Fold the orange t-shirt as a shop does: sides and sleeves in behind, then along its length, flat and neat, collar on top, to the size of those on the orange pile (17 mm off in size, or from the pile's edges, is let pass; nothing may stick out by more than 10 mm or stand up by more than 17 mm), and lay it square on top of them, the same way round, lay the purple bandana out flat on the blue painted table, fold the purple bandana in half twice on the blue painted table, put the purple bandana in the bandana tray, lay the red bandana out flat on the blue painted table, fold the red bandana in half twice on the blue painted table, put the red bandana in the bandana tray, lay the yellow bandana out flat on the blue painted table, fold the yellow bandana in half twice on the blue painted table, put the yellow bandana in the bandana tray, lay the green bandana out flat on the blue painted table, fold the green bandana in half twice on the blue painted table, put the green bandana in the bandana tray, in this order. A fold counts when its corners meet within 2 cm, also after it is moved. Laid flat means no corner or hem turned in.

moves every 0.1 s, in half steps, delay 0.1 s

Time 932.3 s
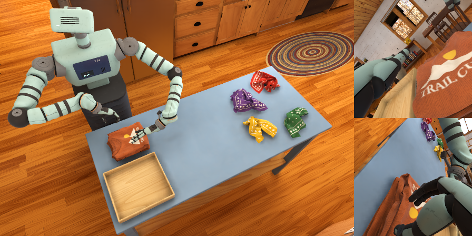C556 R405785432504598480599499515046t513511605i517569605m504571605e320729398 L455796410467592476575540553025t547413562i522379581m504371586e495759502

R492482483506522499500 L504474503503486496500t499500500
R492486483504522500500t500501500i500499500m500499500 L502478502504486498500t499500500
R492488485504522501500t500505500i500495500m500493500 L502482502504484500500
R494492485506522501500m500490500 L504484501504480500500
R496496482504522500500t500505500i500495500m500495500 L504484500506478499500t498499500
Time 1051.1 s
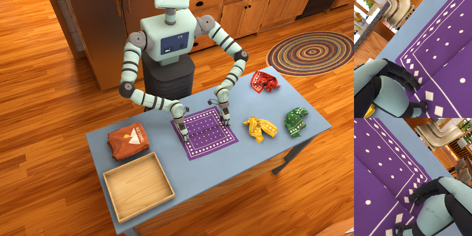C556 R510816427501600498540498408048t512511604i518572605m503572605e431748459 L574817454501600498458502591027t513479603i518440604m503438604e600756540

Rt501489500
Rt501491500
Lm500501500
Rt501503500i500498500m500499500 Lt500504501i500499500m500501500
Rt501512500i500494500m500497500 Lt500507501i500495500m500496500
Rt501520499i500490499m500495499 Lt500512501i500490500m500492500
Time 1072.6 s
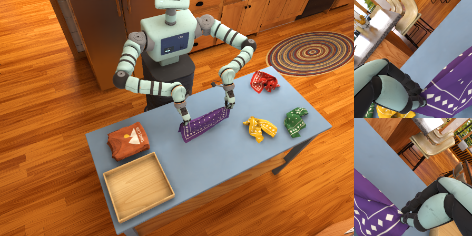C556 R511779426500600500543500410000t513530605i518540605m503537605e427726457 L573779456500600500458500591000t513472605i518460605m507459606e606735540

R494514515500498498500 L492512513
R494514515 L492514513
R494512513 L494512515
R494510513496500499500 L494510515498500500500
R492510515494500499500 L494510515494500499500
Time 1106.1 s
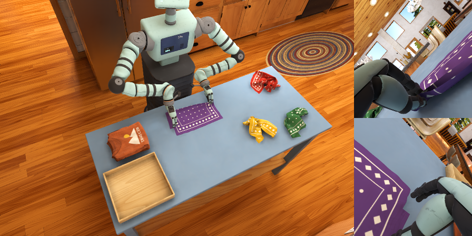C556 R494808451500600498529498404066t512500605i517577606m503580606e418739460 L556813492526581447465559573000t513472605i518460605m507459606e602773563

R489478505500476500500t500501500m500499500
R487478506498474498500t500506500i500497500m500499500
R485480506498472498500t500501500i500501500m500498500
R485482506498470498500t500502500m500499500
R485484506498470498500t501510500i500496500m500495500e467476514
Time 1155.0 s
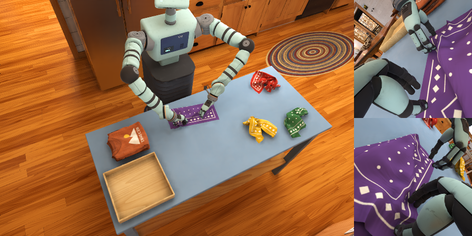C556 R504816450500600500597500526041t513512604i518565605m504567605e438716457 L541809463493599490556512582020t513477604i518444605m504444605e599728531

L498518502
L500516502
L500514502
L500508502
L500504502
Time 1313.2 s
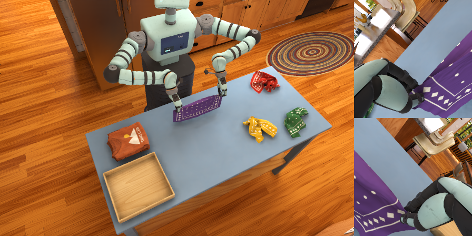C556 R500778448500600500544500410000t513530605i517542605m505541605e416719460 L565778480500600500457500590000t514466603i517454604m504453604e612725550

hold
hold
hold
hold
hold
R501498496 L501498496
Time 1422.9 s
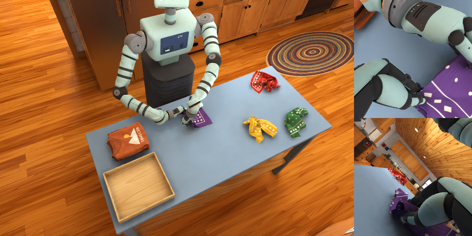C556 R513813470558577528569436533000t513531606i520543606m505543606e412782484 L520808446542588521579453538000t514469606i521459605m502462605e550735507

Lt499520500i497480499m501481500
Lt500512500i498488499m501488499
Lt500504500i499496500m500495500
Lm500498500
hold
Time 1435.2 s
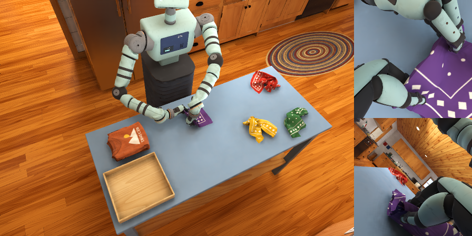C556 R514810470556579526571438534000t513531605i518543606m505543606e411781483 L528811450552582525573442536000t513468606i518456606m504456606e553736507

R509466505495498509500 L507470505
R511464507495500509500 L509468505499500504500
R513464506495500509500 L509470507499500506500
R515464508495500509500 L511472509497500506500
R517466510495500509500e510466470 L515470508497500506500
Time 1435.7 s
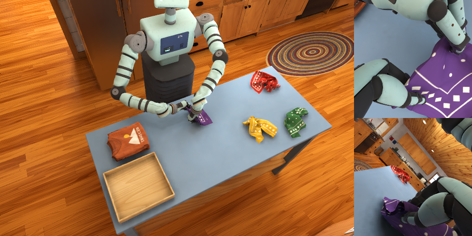C556 R517802471549584523576446537000t513531605i518543606m505543606e412774477 L530804451549584524576446537000t513468606i518456606m504456606e559731508

R520466512495500511500 L519468510497500510500
R524464511495500511500 L522468511496500513500
R528462513495498511500 L526466511494500513500
R528462513494498513500 L526466513494500513500
R528462515494500513500 L526466513494500513500
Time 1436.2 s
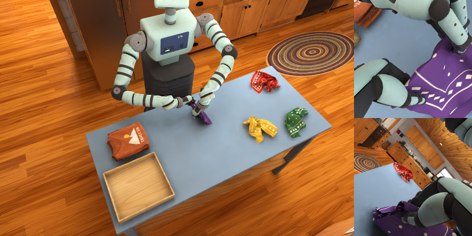C556 R523793473540590520580456540000t513531605i518543606m505543606e416764469 L535795453540590519581456539000t513468606i518456606m504456606e571725512

R528462515493500511500 L526466513494500513500
R530462514493500511500 L528466513496500513500
R532460514495500511500 L528464513495498511500
R532462514496500513500 L530464514495498511500
R532462516494500513500 L530464514494500513500
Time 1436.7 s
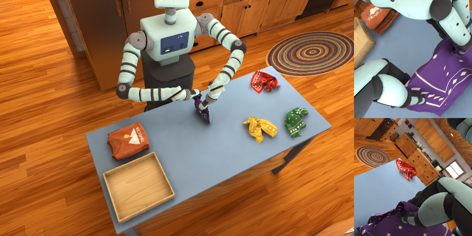C556 R531783476529595515585467542000t513531605i518543606m505543606e425753462 L542787456529595514585468542000t513468606i518456606m504456606e584722518

R532460516493500511500 L530464512494500513500
R532460514493500511500 L528464513495500511500
R528462513495500511500 L524464511497500510500
R521462509495500509500 L521464509497500510500
R517462508495500507500 L517462506495500509500
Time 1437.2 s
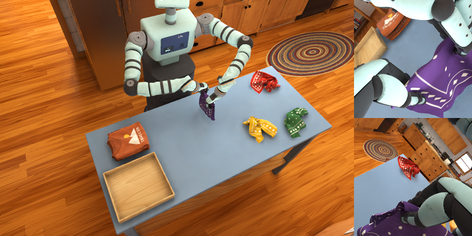C556 R539773479518598509588479543000t513531605i518543606m505543606e438741458 L550777458518598509588480543000t513468606i518456606m504456606e594720526

R515460506497500506500 L513462506497500506500
R515458506497500506500 L513458504497500506500
R513456506497500506500 L513456504497500506500
R513458504497500506500 L511458505497500506500e505482507
R510458503497500504500 L510460503
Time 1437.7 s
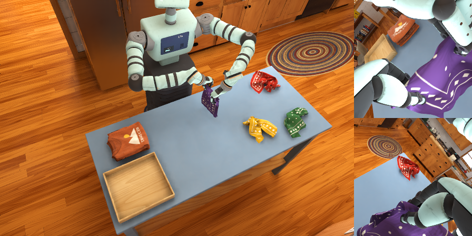C556 R543763480512599506589487544000t513531605i518543606m505543606e446730457 L554767459511599506589487544000t513468606i518456606m504456606e599717531

R508462503497500504500 L508462503499500504500
R506468503 L506468503499500504500
R504476503498500502500 L504476503498500502500
R502484502 L502484502498500502500
L500490502
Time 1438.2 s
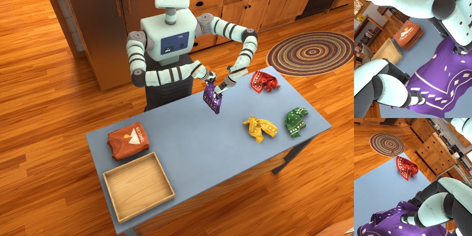C556 R545755480508600504589491544000t513531605i518543606m505543606e450723458 L556759459508600504589491544000t513468606i518456606m504456606e600713533

hold
hold
hold
R498496502
L496498502
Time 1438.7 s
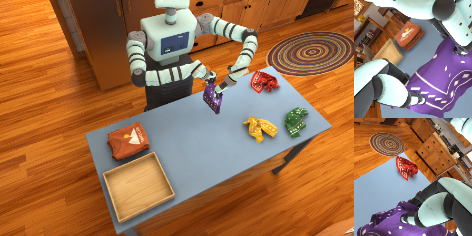C556 R545755480508600504589491544000t513531605i518543606m505543606e450723458 L556759459508600504589492544000t513468606i518456606m504456606e600713534

R496496502
L496498500
R496496500
hold
hold
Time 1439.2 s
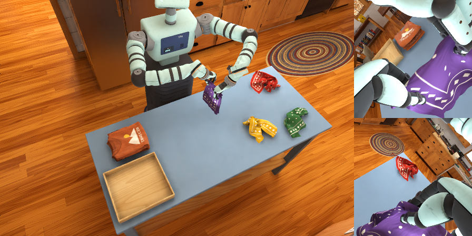C556 R545754480508600504589491544000t513531605i518543606m505543606e450723458 L556759459508600504589492544000t513468606i518456606m504456606e600713533

hold
hold
hold
hold
hold
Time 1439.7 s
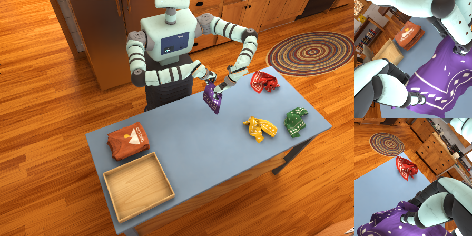C556 R545754480508600504589491544000t513531605i518543606m505543606e450723458 L556759459508600504589492544000t513468606i518456606m504456606e600713533

B499498500
B498493500
B497486500
B496480500
B494474500
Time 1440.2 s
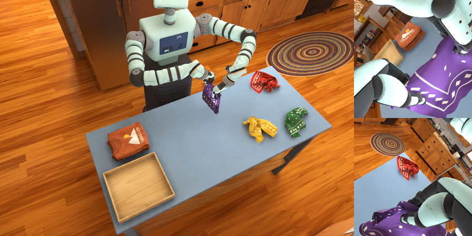C556 R542754479508600503589491544000t513531605i518543606m505543606e447722457 L553759458507600504589492544000t513468606i518456606m504456606e597713533

B492468501
B491463501
B490458500
B489453500
B487449501
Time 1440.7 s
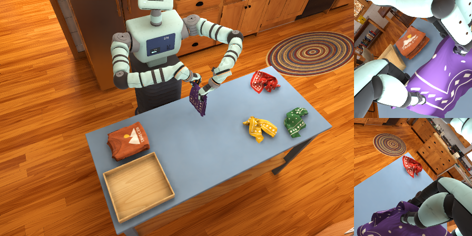C556 R521754475508600504589491544000t513531605i518543606m505543606e428722453 L532759454507600504589492544000t513468606i518456606m504456606e578713529

B486445501
B486441501
B486438501
B485436500
B484434500
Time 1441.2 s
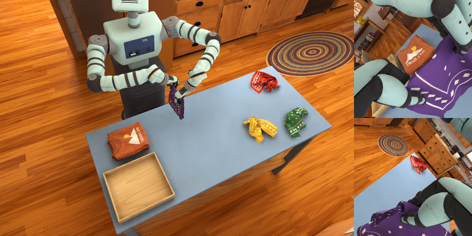C556 R489754469508600504589491545000t513531605i518543606m505543606e397723446 L500759448508600504589492544000t513468606i518456606m504456606e547713523

B483432501
B483430501
B483430501
B483430501
B483431501
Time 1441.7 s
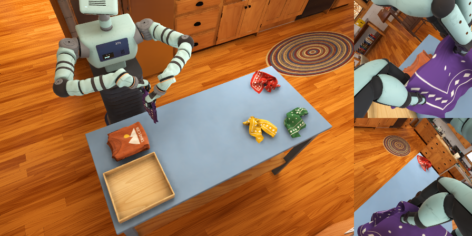C556 R454754462508600504589491545000t513531605i518543606m505543606e359722438 L465759441508600504589492545000t513468606i518456606m504456606e509713515

B484433501
R500498504 B484434500
B485436500
B485439501
B486442501
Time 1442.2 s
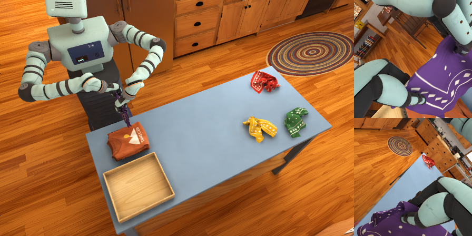C556 R413754453508600504589491545000t513531605i518543606m505543606e322723430 L424759432508600504589491545000t513468606i518456606m504456606e471713507

B487446501
B488450501
B489454500
B490459500
B492465500
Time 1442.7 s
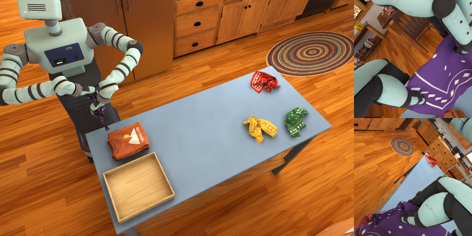C556 R385754447508600504589491545000t513531605i518543606m505543606e293723424 L396759426508600504589491545000t513468606i518456606m504456606e441713501

B493470500
B494476501
B495482501
B497488500
B499494500
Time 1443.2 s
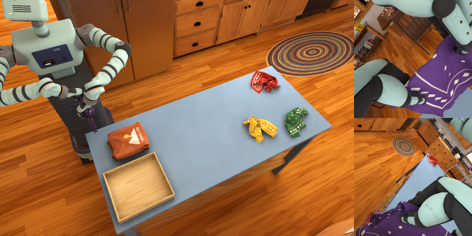C556 R371754444509600504589491545000t513531605i518543606m505543606e278723420 L382759423508600504589491545000t513468606i518456606m504456606e426713498

B500497502
B500495507
B500490513
B500485520
B501479527
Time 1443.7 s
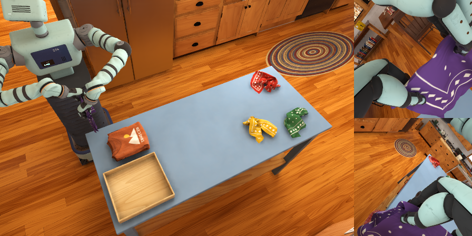C556 R371754445508600504587491548000t513531605i518543606m505543606e276723418 L383759424507600504588492548000t513468606i518456606m504456606e423713499

B501474533
B501470539
B501465545
B502461550
B502457556
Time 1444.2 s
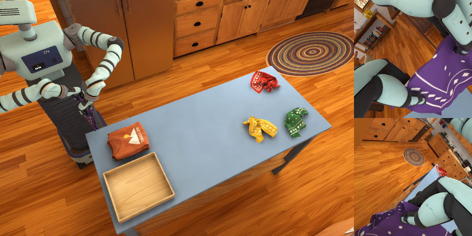C556 R369754446507600505579491560000t513531605i518543606m505543606e279723407 L383759428507600505580492560000t513468606i518456606m504456606e413713508

B502453560
B503450564
B504447569
B504444573
B504441575
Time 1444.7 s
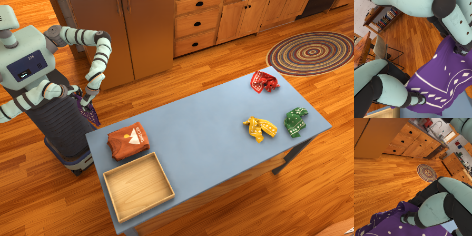C556 R365754449506600507562491578000t513531605i518543606m505543606e287723390 L384759434505600507562492578000t513468606i518456606m504456606e394713519

B504440578
B504438580
B505437581
B505436582
B505436583
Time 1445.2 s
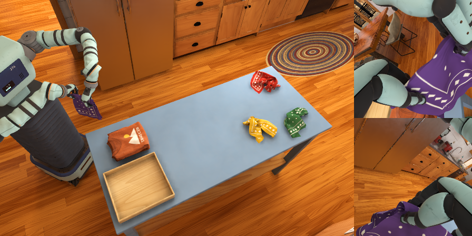C556 R359754450504600508535491593000t512531605i518543606m505543606e303723371 L382758442503600508536492593000t513468606i518456606m504456606e367713526

B505436583
B505437582
B505438581
B504439579
B504440577
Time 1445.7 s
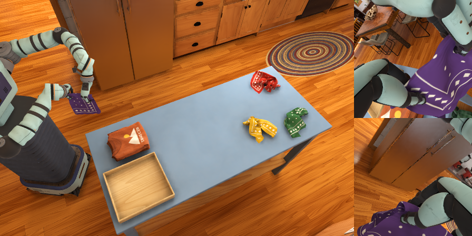C556 R354754450501600509504491599000t512531605i518543606m505543606e326723357 L378759449500600508505492600000t513468606i518456606m504456606e337713525

B504443574
B504446570
B503448567
B503451563
B502455558
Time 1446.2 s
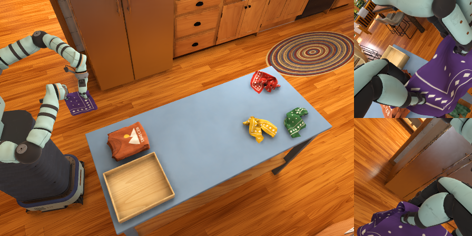C556 R350754449498600509477491597000t512531605i518543606m505543606e348723352 L373759454498600508477491597000t513468606i518456606m504456606e312713515

B502459553
B502463547
B501468542
B501473536
B501477529
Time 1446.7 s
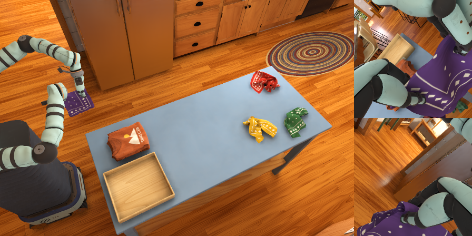C556 R347754447497600509459491591000t512531605i518543606m505543606e364723351 L369759457496600508460491591000t513468606i518456606m504456606e297713505

B500482523
B500487517
B500492510
hold
B502495500
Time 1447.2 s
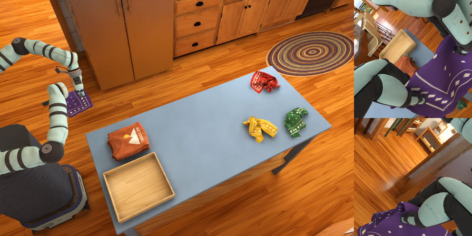C556 R346754446496600508453491588000t512531605i518543606m505543606e371723352 L367759457496600508454491588000t513468606i518456606m504456606e291713500

B505488500
B507479500
B509471500
B512463500
B515456500
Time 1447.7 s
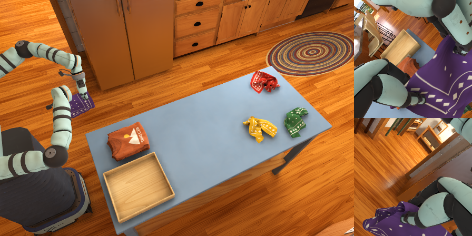C556 R353754439496600508453491588000t512531605i518543606m505543606e377723345 L374759451496600507454492588000t513468606i518456606m504456606e298713493

B517450500
B518445500
B519441501
B521439501
B522436500
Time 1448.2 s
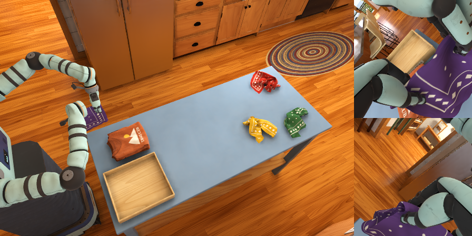C556 R376754417496600508453491588000t512531605i518543606m505543606e399723325 L397759428496600507453492588000t513468606i518456606m504456606e319713472

B521435500
B521436500
B521437500
B520439500
B519443500
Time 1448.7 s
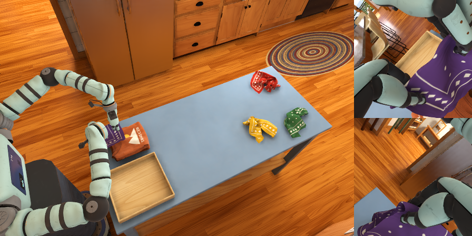C556 R403754390496600508453491588000t512531605i518543606m505543606e425723299 L424759402496600507453491588000t513468606i518456606m504456606e345713446

B518448500
B516453500
B513460500
L492496503 B511467501
B509474501
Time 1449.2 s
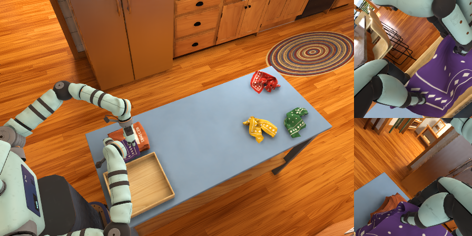C556 R423754370496600508453491588000t512531605i518543606m505543606e446722278 L444759382496600508453491588000t513468606i518456606m504456606e366713425

B506482500
B503491500
hold
hold
hold
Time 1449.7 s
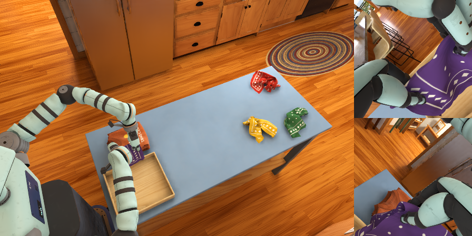C556 R427754366496600508453491588000t512531605i518543606m505543606e453722272 L448759377496600508453491588000t513468606i518456606m504456606e372713419

hold
hold
hold
hold
hold
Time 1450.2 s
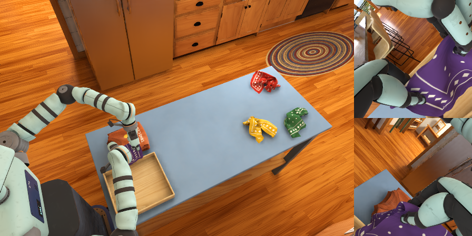C556 R427754366496600508453491588000t512531605i518543606m505543606e453723272 L448759378496600507453491588000t513468606i518456606m504456606e372713419

hold
hold
hold
hold
hold
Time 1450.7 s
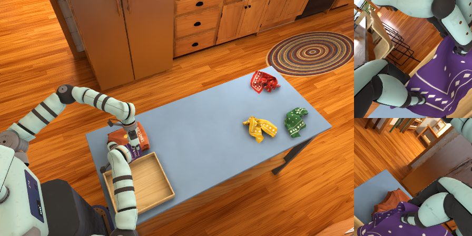C556 R427754366496600508453491588000t512531605i518543606m505543606e453723272 L448759378496600507453492588000t513468606i518456606m504456606e372713419

hold
hold
hold
hold
hold
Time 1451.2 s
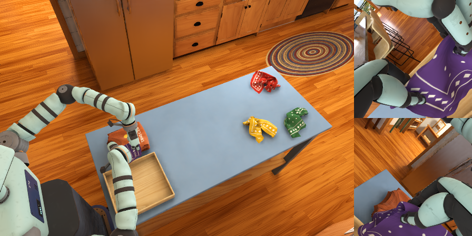C556 R427754366496600508453491588000t512531605i518543606m505543606e453723272 L448759378496600507453492588000t513468606i518456606m504456606e372713419

hold
hold
hold
hold
hold
